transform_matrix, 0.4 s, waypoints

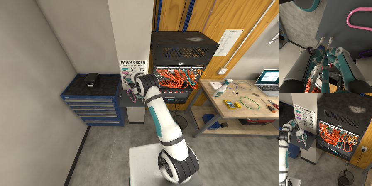R 661 53 1077, -15 -50 -85, 83 -53 17, 17, tips 0 -16 146, 15 -5 146, 10 13 147, -10 13 147, -15 -5 147. Base. Camera 23 176 1813, 68 -10 -73, -15 -99 0
matrix: 0.535 0.832 -0.149 0.661 0.685 -0.530 -0.500 0.053 -0.494 0.166 -0.853 1.077; gripper: 0.017; thumb: 0.000 -0.016 0.146; index: 0.015 -0.005 0.146; middle: 0.010 0.013 0.147; ring: -0.010 0.013 0.147; little: -0.015 -0.005 0.147
base: 0.000 0.000 0.000

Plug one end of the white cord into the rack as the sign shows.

matrix: 0.600 0.776 -0.192 0.660 0.642 -0.611 -0.462 0.053 -0.476 0.154 -0.866 1.080; ring: -0.009 0.013 0.147
